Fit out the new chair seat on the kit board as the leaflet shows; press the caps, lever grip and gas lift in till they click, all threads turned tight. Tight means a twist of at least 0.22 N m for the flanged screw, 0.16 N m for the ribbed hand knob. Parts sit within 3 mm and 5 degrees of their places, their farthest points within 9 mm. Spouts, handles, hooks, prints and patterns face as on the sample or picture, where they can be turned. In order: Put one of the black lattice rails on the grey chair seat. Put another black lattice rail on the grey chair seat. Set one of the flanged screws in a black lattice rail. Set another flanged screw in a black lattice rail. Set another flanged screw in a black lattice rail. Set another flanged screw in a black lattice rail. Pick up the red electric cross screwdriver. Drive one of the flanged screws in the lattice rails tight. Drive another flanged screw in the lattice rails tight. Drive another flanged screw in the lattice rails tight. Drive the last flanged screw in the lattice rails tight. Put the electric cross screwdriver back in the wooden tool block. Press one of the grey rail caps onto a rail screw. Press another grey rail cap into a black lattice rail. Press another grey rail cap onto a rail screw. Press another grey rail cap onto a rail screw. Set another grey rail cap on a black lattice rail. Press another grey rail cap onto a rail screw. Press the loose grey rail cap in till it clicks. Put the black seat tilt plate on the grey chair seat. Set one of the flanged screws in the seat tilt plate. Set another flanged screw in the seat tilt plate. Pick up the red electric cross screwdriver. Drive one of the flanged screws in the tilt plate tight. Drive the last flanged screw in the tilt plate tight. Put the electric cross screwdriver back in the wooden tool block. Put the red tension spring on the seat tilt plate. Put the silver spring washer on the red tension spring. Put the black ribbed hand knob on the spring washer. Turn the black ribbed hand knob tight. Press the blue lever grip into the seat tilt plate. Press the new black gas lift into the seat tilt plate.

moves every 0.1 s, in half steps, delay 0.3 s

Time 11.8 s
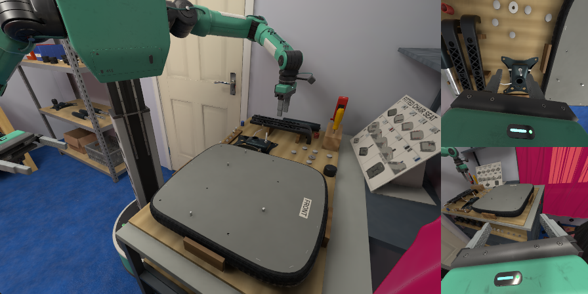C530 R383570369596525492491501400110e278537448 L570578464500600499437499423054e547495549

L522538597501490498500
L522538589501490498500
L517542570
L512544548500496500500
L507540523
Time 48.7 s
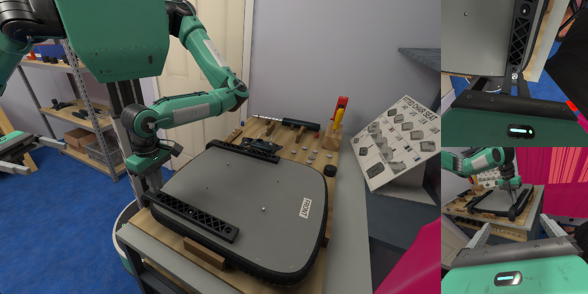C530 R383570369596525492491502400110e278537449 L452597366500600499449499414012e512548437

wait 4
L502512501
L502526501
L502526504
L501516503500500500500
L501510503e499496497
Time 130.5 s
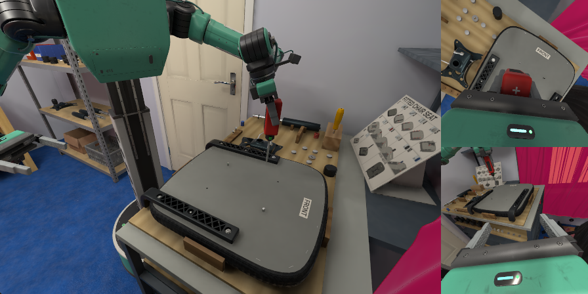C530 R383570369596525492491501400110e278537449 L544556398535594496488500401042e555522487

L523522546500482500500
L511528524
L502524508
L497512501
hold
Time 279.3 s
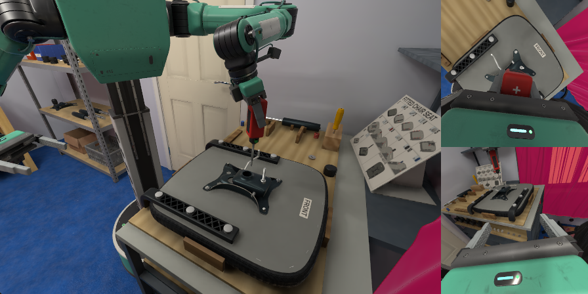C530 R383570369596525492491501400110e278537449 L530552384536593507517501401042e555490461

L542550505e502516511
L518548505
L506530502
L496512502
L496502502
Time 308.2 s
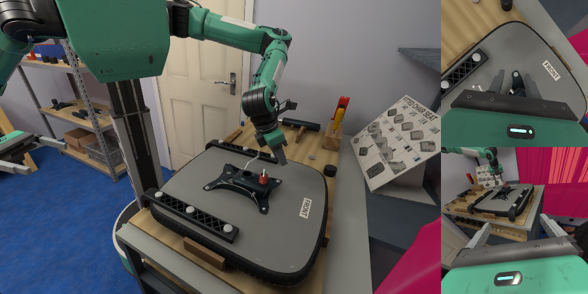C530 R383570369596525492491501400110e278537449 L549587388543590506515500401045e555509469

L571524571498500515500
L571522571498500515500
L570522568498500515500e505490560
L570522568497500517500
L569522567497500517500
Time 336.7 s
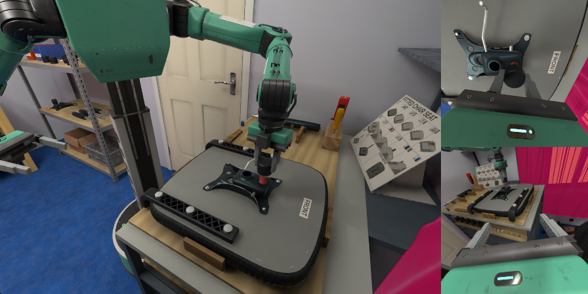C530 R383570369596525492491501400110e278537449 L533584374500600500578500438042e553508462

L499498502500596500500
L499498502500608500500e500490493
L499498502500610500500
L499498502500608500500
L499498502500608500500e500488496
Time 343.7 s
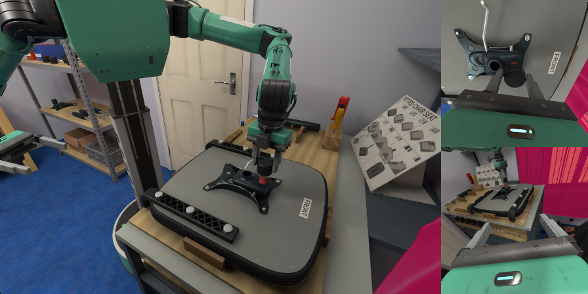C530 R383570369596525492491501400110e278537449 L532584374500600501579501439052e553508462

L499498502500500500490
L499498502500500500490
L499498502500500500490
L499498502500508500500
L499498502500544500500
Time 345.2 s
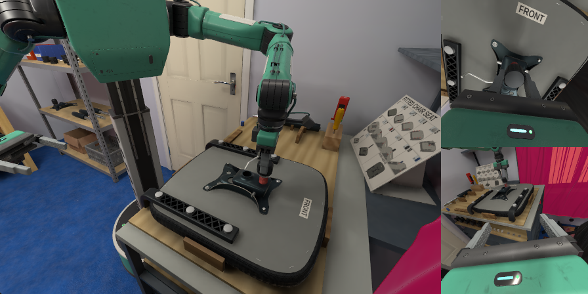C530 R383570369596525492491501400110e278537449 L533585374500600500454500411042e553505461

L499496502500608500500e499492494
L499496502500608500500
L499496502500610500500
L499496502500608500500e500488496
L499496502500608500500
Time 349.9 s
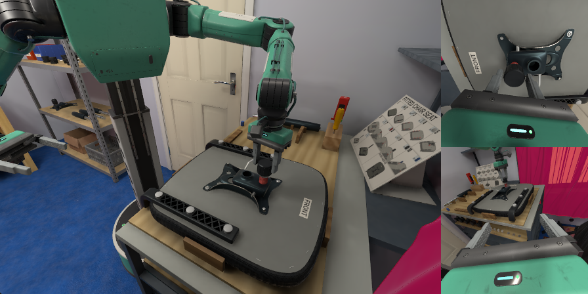C530 R383570369596525492491501400110e278537449 L532584374500600500422500563052e553502460

L501498503500392500500e500504500
L501498503500392500500
L499496502500392500500
L499498502500392500500e498506499
L499498502500390500500
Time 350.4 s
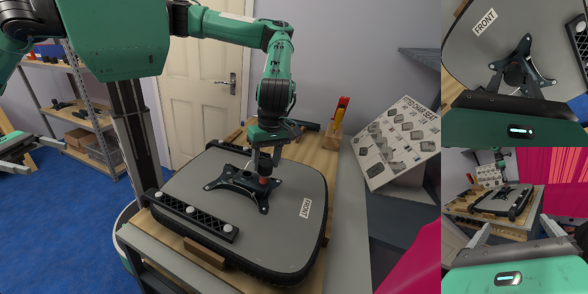C530 R383570369596525492491501400110e278537449 L532584374500600500405500470052e553503461

L498498503500392500500
L500500504500392500500e499508502
L501500503500392500500
L500498500500392500500
L499498502500392500500e497512501
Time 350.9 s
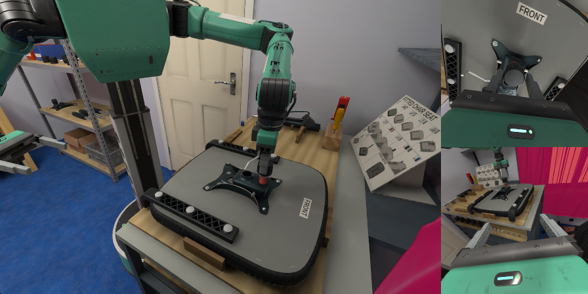C530 R383570369596525492491501400110e278537449 L532584374500600501473501404052e553505461

L501498503498392499500
L501498503498416499500
L498498503500458500500e499500497
L499498502500488500500
hold
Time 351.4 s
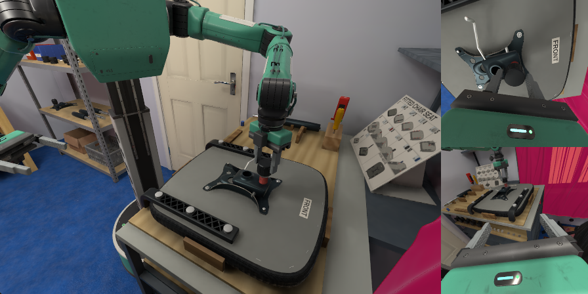C530 R383570369596525492491501400110e278537449 L532584373500600500565500424052e553508462

hold
L501498503500500500460
L501498503500500500460
L499498502500500500460
L499498502500500500490
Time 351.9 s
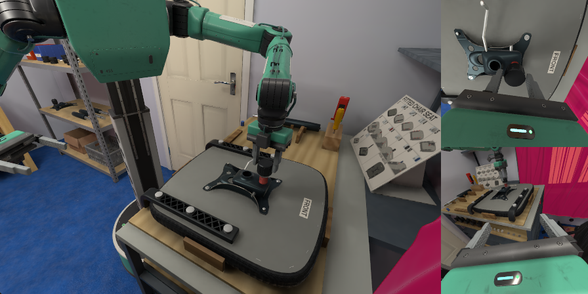C530 R383570369596525492491501400110e278537449 L532584374500600500579500438052e553508462

L499498502500500500490
L499498502500500500490
L499498502500524500500
L499498502500566500500
L499498502500598500500e500490496
L499498502500608500500
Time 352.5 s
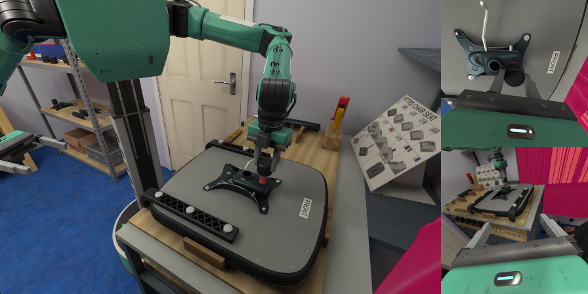C530 R383570369596525492491501400110e278537449 L532584374500600500579500438042e553508462

L499498502500608500500
L499498502499608502500e500490496
L499498502500608500500
L499498502500610500500
L499496502500610500500
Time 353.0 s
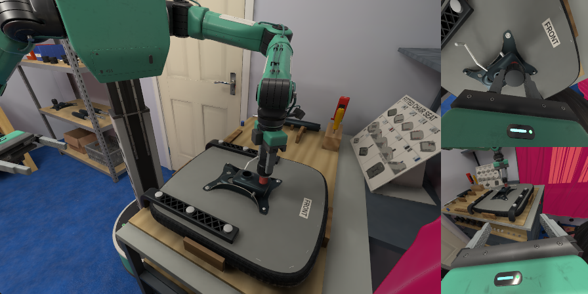C530 R383570369596525492491501400110e278537449 L532584374500600500511500401042e553506462

L499496502500608500500e500488496
L499496502500608500500
L499496502500608500500
L499496502500608500500e499494494
L499496502500608500500
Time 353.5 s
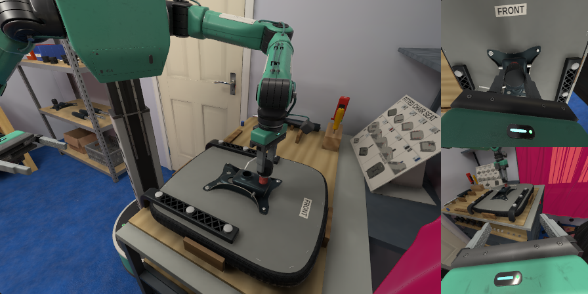C530 R383570369596525492491501400110e278537449 L532584374500600500423500437042e553504461

L499496502500608500500e500488493
L499496502500608500500
L499496502500608500500
L499496502500610500500
L499496502498610499500e499492494
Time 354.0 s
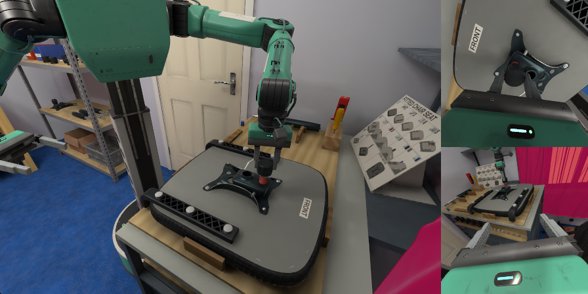C530 R383570369596525492491501400110e278537449 L532584374500600500404500529042e553502460

L499496502500608500500
L499496502500608500500
L499496502500608500500e499496497
L499496502500610500500
L499496502500608500500e499492494
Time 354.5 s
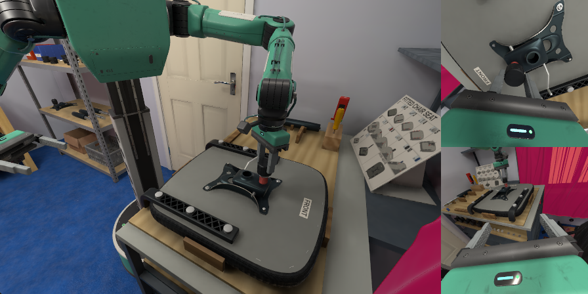C530 R383570369596525492491501400110e278537449 L533584374500600501472499596042e553500460

L499496502500608500500
L499496502499608502500
L499496502499608502500e501490498
L499496502500610500500
L499494502500586500500
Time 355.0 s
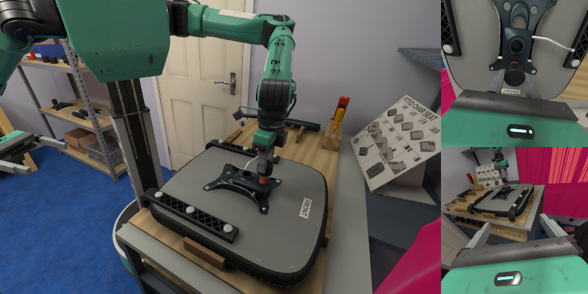C530 R383570369596525492491501400110e278537449 L533584374500600501557499582042e553499459

L499494502500544500500
hold
hold
L499494502500498500510
hold
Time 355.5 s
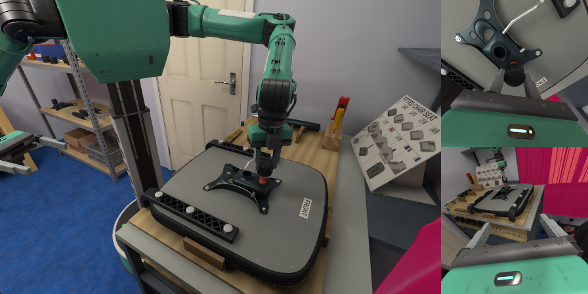C530 R383570369596525492491501400110e278537449 L532584374500600501600500508042e553498459

L498498503500500500500
hold
L501500503500492500500
L501500503500456500500
L501498503500416500500e498504499
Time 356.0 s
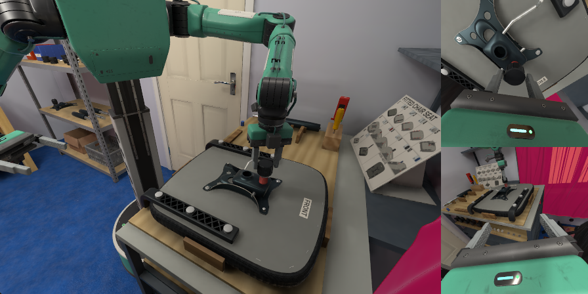C530 R383570369596525492491501400110e278537449 L532584374500600501600500508052e553498459

L501498503500396500500
L499498502500392500500e500500500
L498500503500392500500
L499498502500392500500
L501498503500392500500e498506499
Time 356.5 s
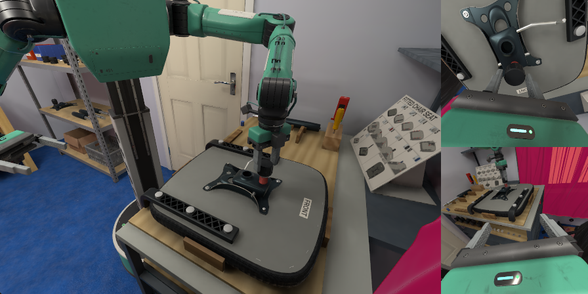C530 R383570369596525492491501400110e278536449 L532584373500600500583500555052e553499459

L501498503500390500500
L499498502501390498500
L499500502501392498500e498506496
L499498502500392500500
L499498502500392500500e500500500
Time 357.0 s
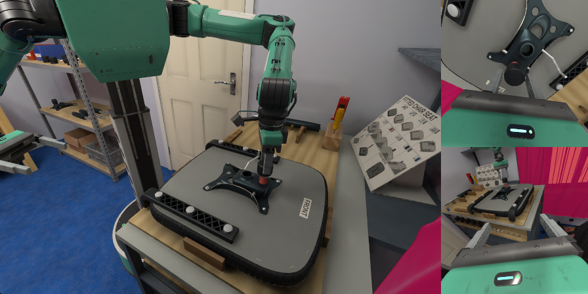C530 R383570369596525492491501400110e278537449 L532584374500600500500500600052e553500460

L501498503500392500500
L499496502500392500500
L501498503500392500500
L498500503500392500500e498506499
L499500502500390500500
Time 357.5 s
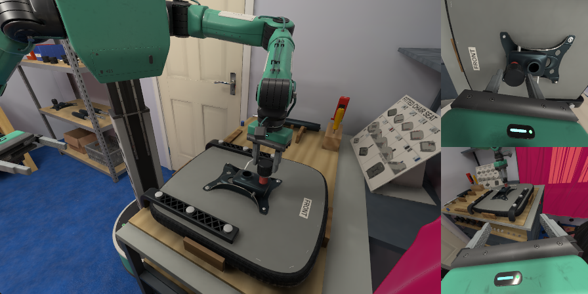C530 R383570369596525492491501400110e278537449 L532584374500600501416500555052e553501460

L499498502500392500500
L501498503500392500500e499508502
L501498503498392499500
L499498502500392500500e498506499
L498500503500392500500
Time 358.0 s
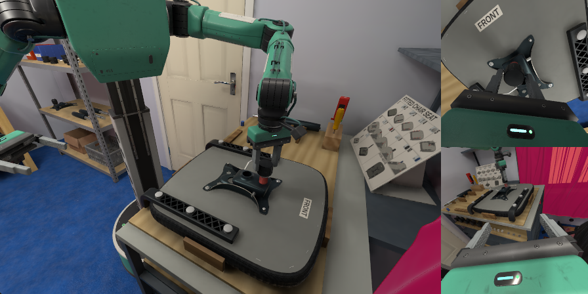C530 R383570369596525492491501400110e278537449 L532584374500600501408500460052e553504461

L499498502500392500500e498508499
L499498502500392500500
L499496502500392500500e499508502
L501498503500390500500
L501500503500392500500e499506502
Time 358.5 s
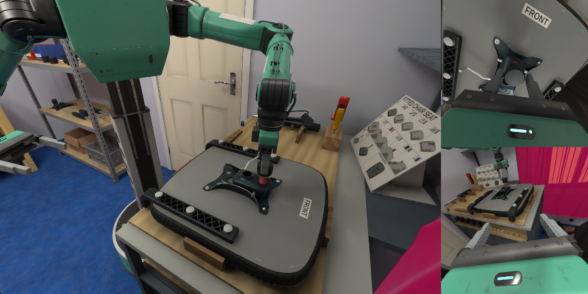C530 R383570369596525492491501400110e278537449 L532584374500600501483501401052e553505461

L501500503500398500500
L499498502500434500500
hold
hold
hold
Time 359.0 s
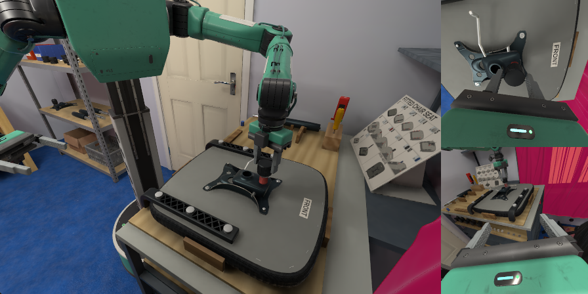C530 R383570369596525492491501400110e278537449 L532584374499600500572501430052e553507462

hold
hold
L501502503
hold
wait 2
L499498502500500500460
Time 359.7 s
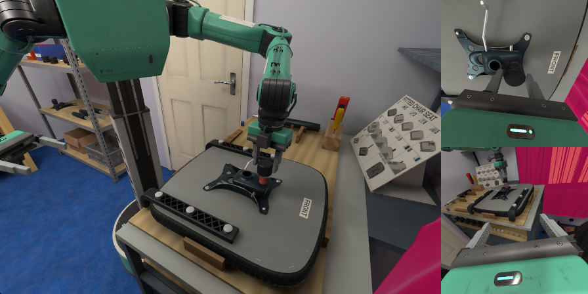C530 R383570369596525492491501400110e278537449 L532584374499600501579501438052e553508462

L499498502500500500460
L499498502498500499460
L499498502500500500490
L499498502500500500490
L499498502500500500490
L499498502500522500500
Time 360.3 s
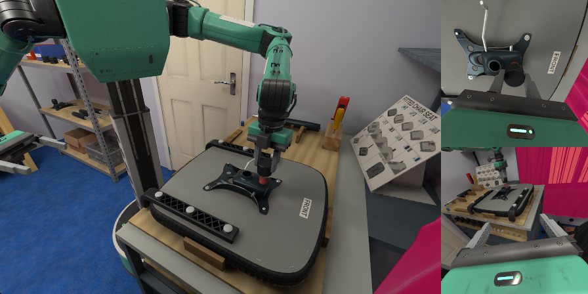C530 R383570369596525492491501400110e278537449 L532584374500600500579500438042e553508462

L499498502500564500500e500492496
L499498502500596500500
L499498502500606500500
L499498502500606500500e500488496
L499498502500606500500
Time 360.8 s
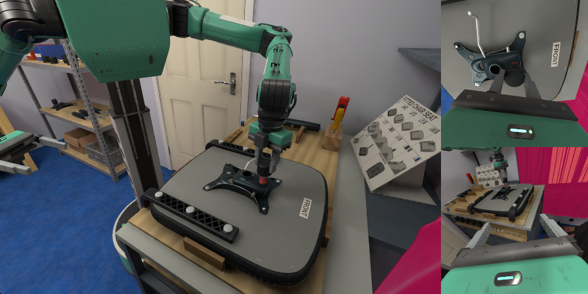C530 R383570369596525492491501400110e278537449 L532584374500600501557501418042e553507462

L499498502500606500500
L499498502499606502500e501490498
L499496502499606502500
L499496502499606502500
L499496502499608502500
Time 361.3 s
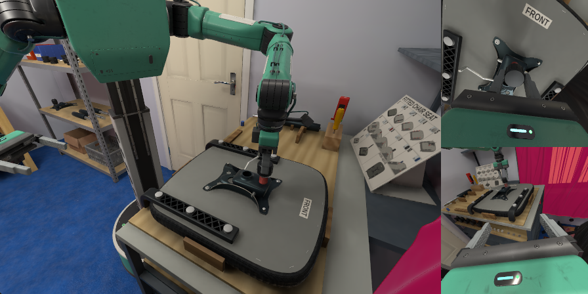C530 R383570369596525492491501400110e278537449 L532585374500600501465501406042e553505461

L499496502499608502500e500490496
L499496502499606502500
L499496502500606500500
L499496502500606500500e499492497
L499496502500606500500
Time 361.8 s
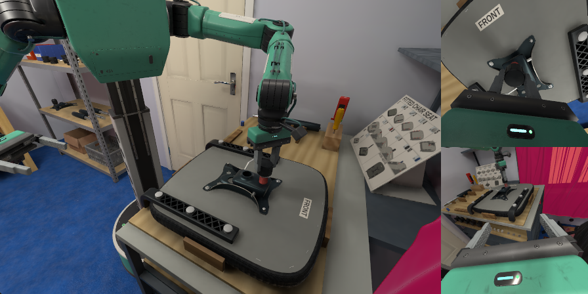C530 R383570369596525492491501400110e278537449 L532585374500600501406500467042e553503461

L499496502500606500500
L499496502499606502500e501490498
L499496502499608502500
L499496502500608500500
L499496502500606500500
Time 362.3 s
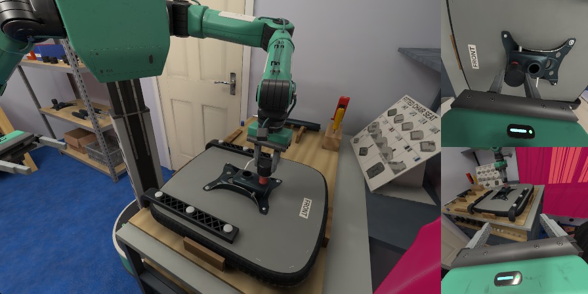C530 R383570369596525492491501400110e278537449 L532585374500600501425500566042e553502460

L499496502500606500500e499492497
L499496502500606500500
L499496502500606500500
L499496502500606500500e499494497
L499496502500606500500
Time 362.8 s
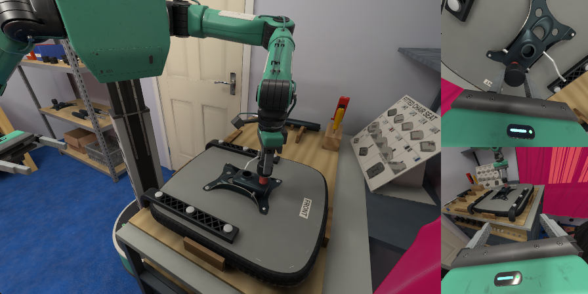C530 R383570369596525492491501400110e278537449 L532585374500600501503499600042e553500460

L499496502500606500500
L499496502500608500500e499494497
L499494502500584500500
L499494502500544500500
hold
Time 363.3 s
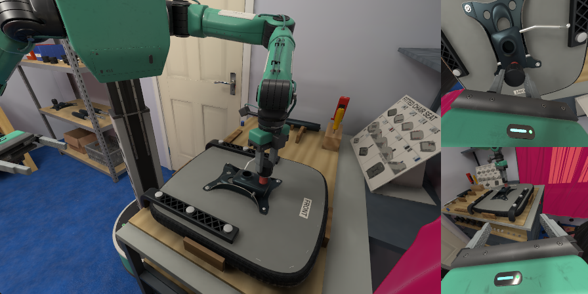C530 R383570369596525492491501400110e278537449 L532585374500600500584500554042e553499459

hold
L499496502500506500512
hold
hold
hold
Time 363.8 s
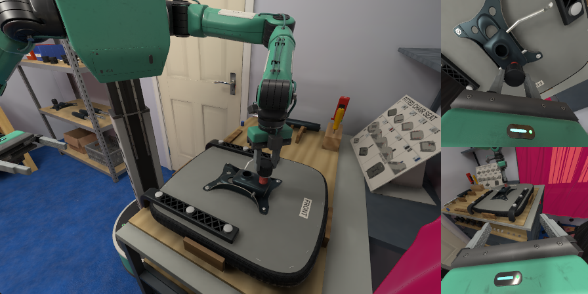C530 R383570369596525492491501400110e278537449 L532585374500600501598500521042e553498459

L501496503
L500480504
L500462507
L500458519500498500500
L498468537500492500500
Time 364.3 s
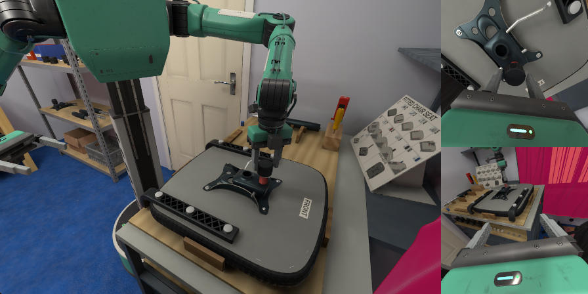C530 R383570369596525492491501400110e278537449 L532584373500600501598500519054e553498459

L500486564500486500500e521486553
L502502587500482500500e524488570
L502514601500480500500
L502516605500478500500
L503514608500478500500
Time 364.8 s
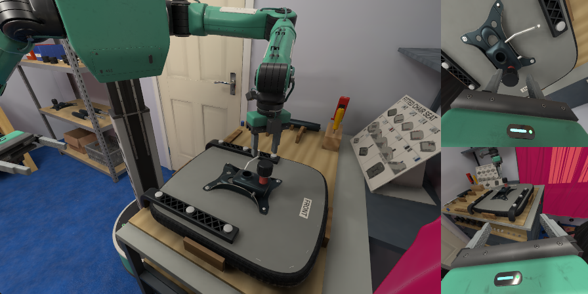C530 R383570369596525492491502400110e278537449 L532577383500600501597500526054e556494466

L501516607500478500500
L499516606502478501500
L501516607502478501500e502496594
L501516607500478500500
L501516607500478500500
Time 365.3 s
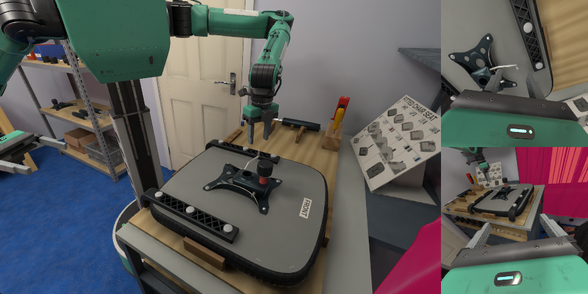C530 R383570369596525492491501400110e278537449 L533581411501600500589500545054e561494491

L501518607500478500500
L502516605500478500500
L500516604502478501500
L500514604502478501500
L501516607500478500500
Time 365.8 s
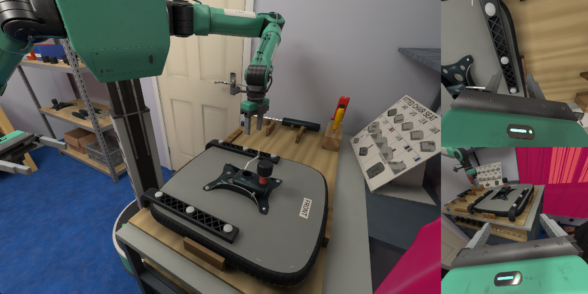C530 R383570369596525492491501400110e278537448 L533586438500600500579500562054e560494517

L501516607500478500500
L499516606500478500500
L499514606500478500500
L499514606500478500500
L502516605500478500500e441476581
